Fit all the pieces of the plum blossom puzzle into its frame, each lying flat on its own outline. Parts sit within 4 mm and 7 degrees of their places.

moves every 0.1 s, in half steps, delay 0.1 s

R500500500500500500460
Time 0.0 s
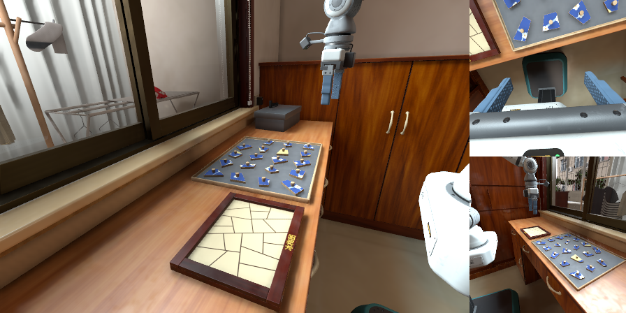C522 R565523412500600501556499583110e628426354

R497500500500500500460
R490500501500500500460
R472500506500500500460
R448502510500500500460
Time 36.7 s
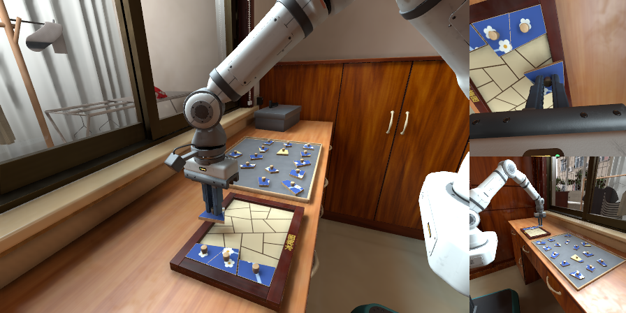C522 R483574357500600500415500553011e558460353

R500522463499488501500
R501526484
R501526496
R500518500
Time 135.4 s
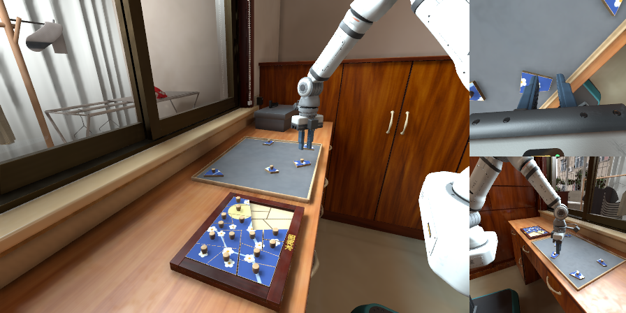C522 R565576459500600499595500532026e600451406

R552506626501504501500
R547512609500504500500
R538518586501504499500
R524520558
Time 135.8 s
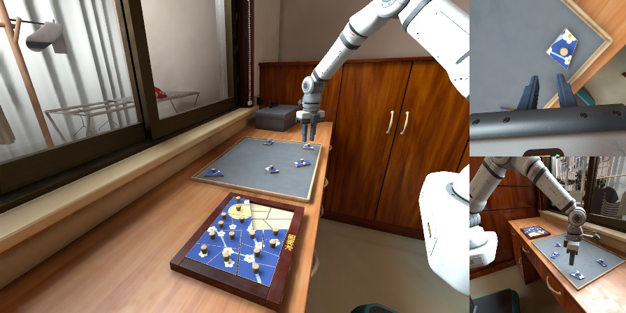C522 R577577487500600499596501528026e605461420

R513518530
R504514510
hold
hold
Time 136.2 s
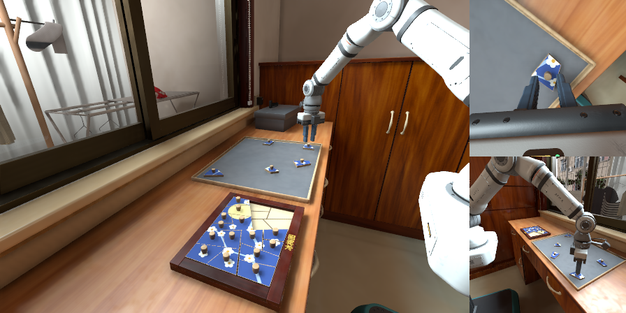C522 R581580495500600500596500527026e606466425

hold
R499504501
R499510501
R500518500
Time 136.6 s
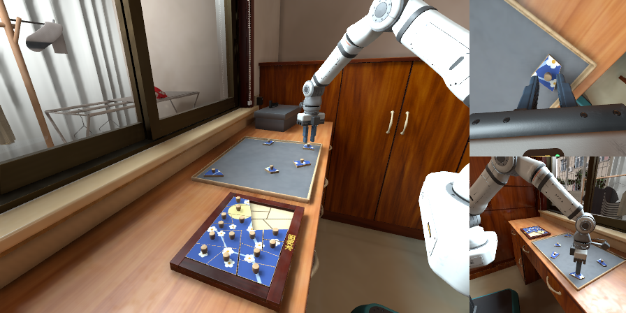C522 R581581495500600500596500527026e606466425

R500520500
R500518500
R500514500
hold
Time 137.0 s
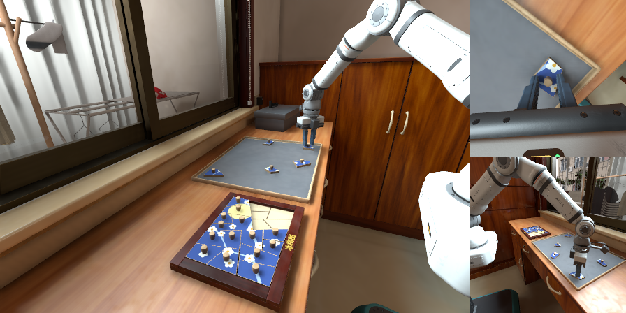C522 R581585496500600500596500527026e606468426

hold
R500500500
hold
hold
R500500500500500500474
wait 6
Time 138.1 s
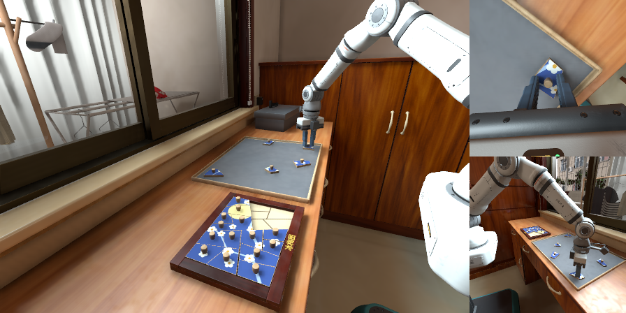C522 R581586495500600500596500527026e606469427

hold
hold
hold
R500494500
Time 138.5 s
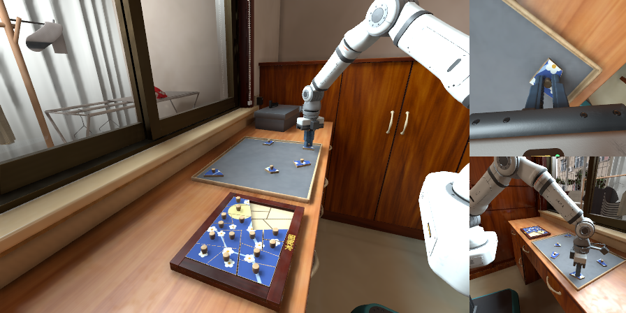C522 R581586495500600500596500527011e606469427

R500486500
R497474494
R494464486
R483458466500496500500
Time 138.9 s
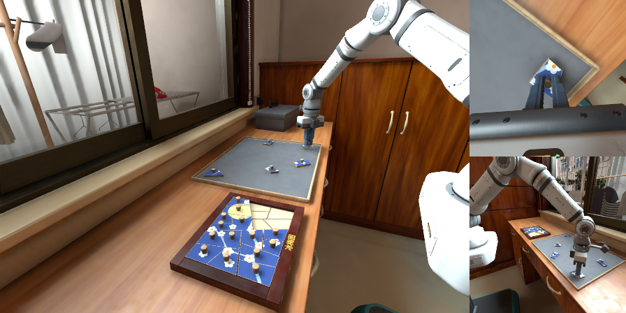C522 R581583495500600500596500527011e606467426

R470458439500492500500
R455466412500490500500
R443478393497490500500
R440490384497488500500
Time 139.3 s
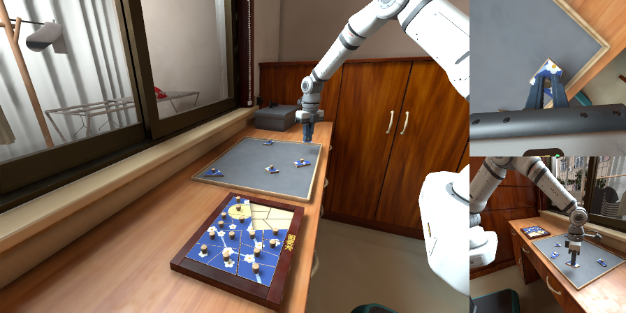C522 R575575484500600501595500532011e604458417

R439496380499488501500
R439498380500488500500
R439500380500488500500
R438500381500486500500
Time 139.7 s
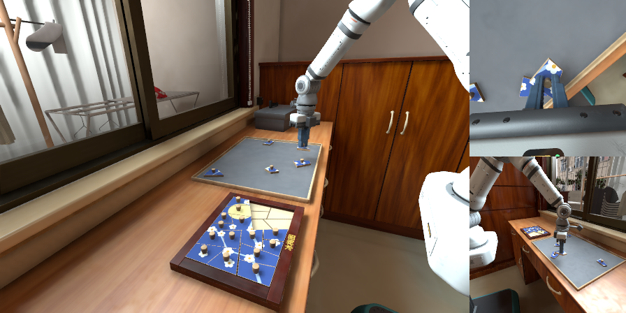C522 R563574460500600501592500539011e598450404

R438500381499486501500
R439500380497488500500
R439500380497488500500
R439500380499488501500
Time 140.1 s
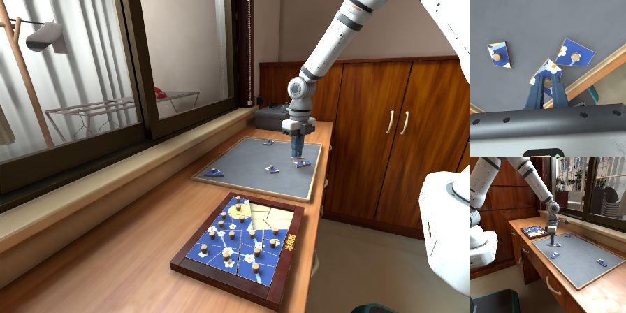C522 R550574436500600501588500547011e592445392

R438498381499486501500
R438500381500486500500
R436500383500488500500
R438500381499488501500
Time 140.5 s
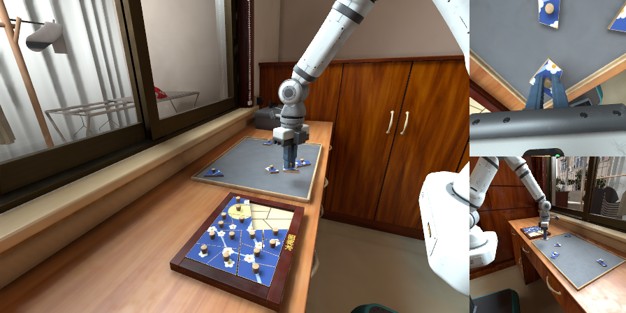C522 R538574412500600501583499555011e587443380

R438498381497488500500
R438498381497488500500
R436500380500488500500
R436500383499486501500
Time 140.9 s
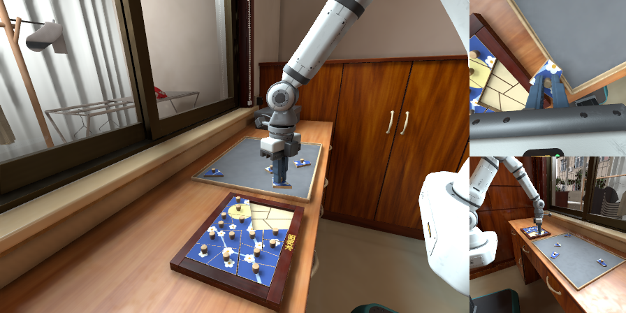C522 R525574388501600500578499562011e581443368

R439500386499488501500
R448504402499490501500
R459510425500492500500
R473518453
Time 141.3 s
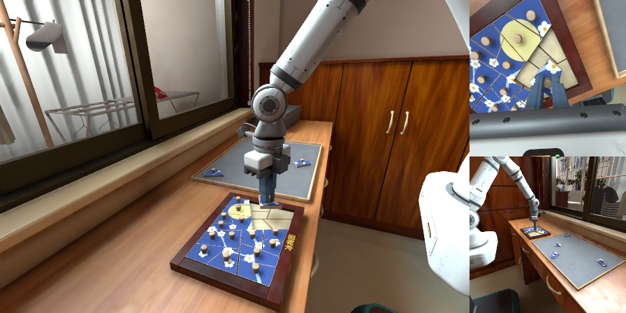C522 R515574368500600500573500568011e574445357

R486524477497498500500
R496526493
R500522500
R500514500
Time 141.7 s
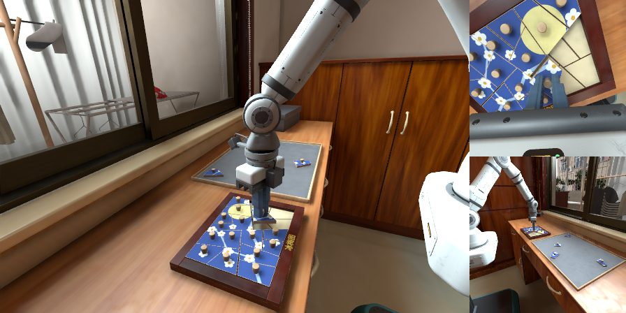C522 R510579359500600500571500570011e570449354

hold
hold
hold
R500502500
R501504499
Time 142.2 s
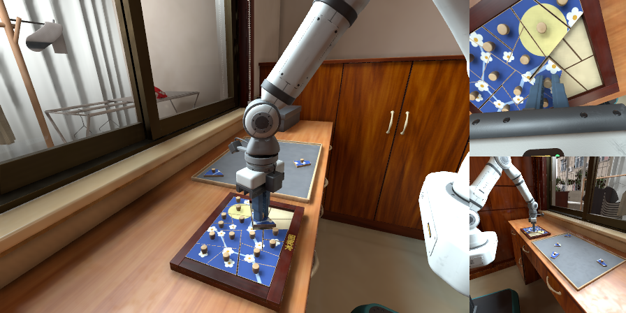C522 R510581359500600499571500570011e569450355

R501508499
R500510500
R500510500
R499510499
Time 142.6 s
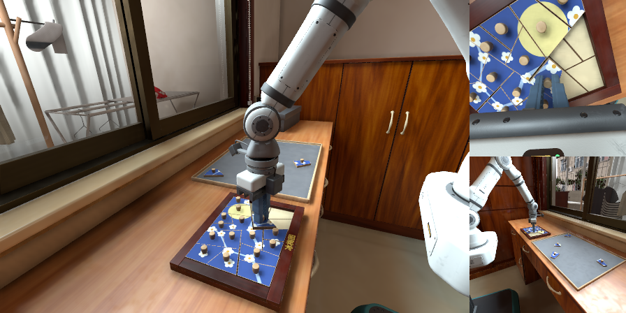C522 R510582359500600499571500570011e568450355

R499508499
R499506499
R499504499
hold
hold
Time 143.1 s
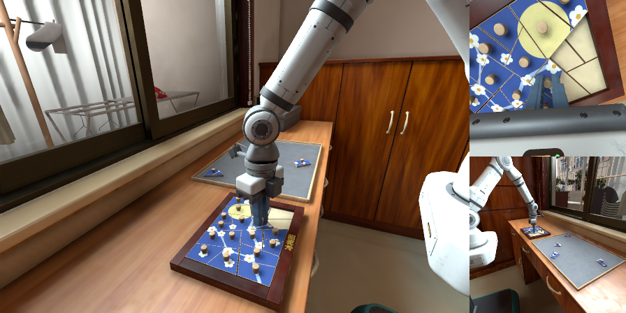C522 R510584358500600500571500570011e567451354

R500500500
hold
hold
hold
R500500500500500500515
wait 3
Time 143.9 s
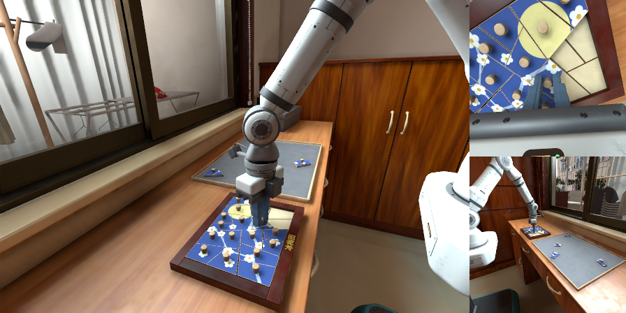C522 R510584358500600500571500570019e567451354

hold
hold
R500496500
R500490500
R500480503
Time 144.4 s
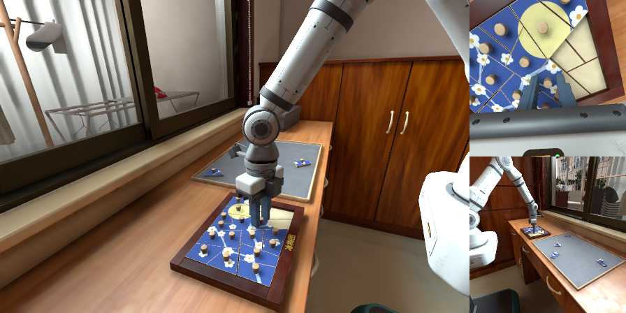C522 R510583358500600499571500570026e567451354

R496470510501504501500
R487464527501512501500
R475470554500524500500
R463480579500536500500
